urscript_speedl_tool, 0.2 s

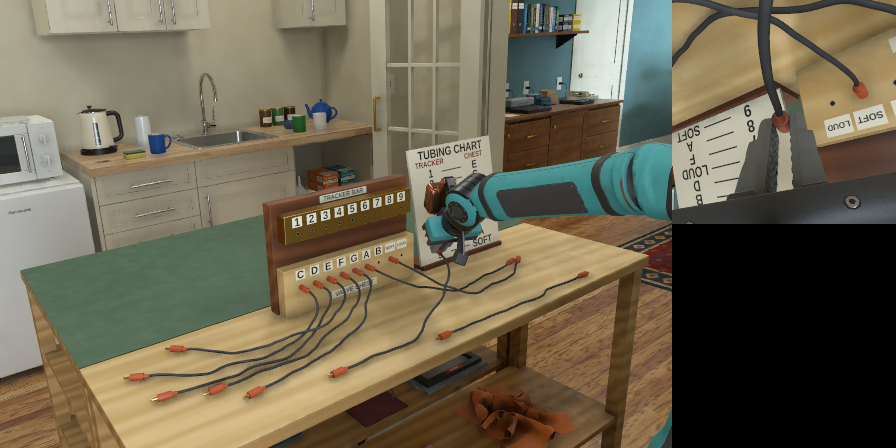R 213 457 1248, -17 68 72, -97 1 -24, 11. Base. Camera 568, -1 30 95, 100 4 0

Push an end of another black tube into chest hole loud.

speedl(in_tool([-0.019, 0.065, 0.117, -0.54, -0.02, -0.49]), a=5)
rq_move(255)
set_base([0.000, 0.000, 0.00])
